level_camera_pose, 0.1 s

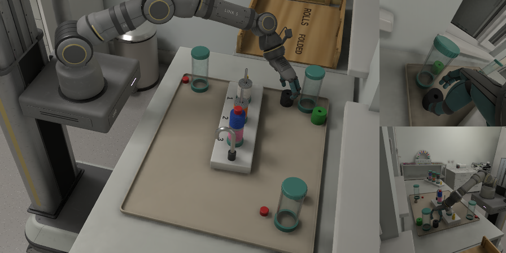R 303 907 1083, 19 98 9, 40 0 -92, 46, tips 13 10 105, 20 69 105, 5 69 105. Base. Camera 969, 0 70 71, 100 0 0
R576727521519598509540500408046t500500500i500500500m500500500 B500500500

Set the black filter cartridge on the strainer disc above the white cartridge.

R576732521519598509540500408035t500507500i500495500m500495500
